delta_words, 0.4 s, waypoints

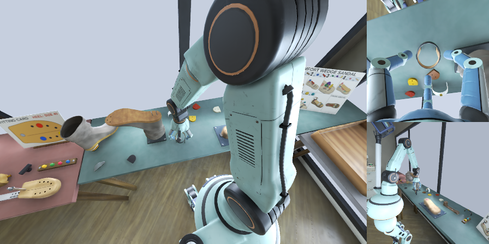R -16 616 323, 1 100 0, -85 1 52, 73, tips 0 -44 147, 39 23 147, -38 22 146. Base. Camera 717, 0 84 55, 100 0 0

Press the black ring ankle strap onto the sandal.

R left 1 down 9 cw 1 tipleft 1 close 1t500501500i500500500m500500500 B500500500
